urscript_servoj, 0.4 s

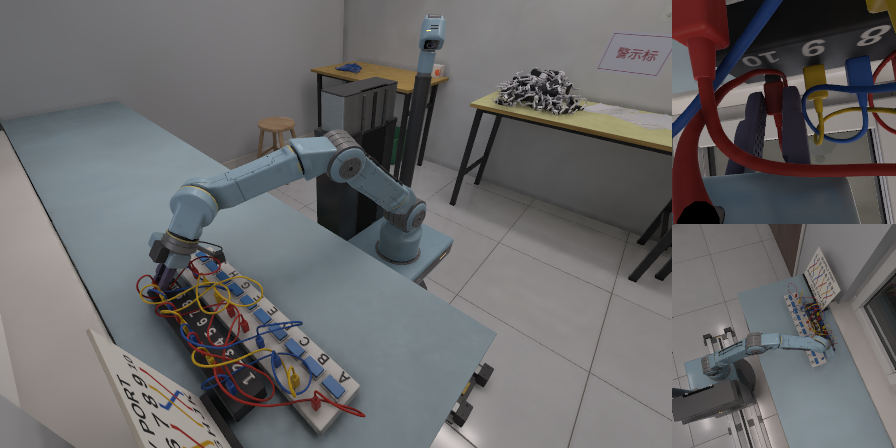R joints 95 41 -16 63 16 49 -42, -78 -720 63, -1 -62 -79, 100 0 -1, 15. Torso joints 176. Base. Camera 478 -782 555, -55 58 -60, 72 70 2
servoj([1.6534, 0.7195, -0.2847, 1.0997, 0.2750, 0.8518, -0.7323])
rq_move(203)
set_torso([0.176])
set_base([0.000, 0.000, 0.0000])

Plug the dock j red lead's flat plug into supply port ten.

servoj([1.6570, 0.7255, -0.2787, 1.1129, 0.2839, 0.8356, -0.7355])
rq_move(255)
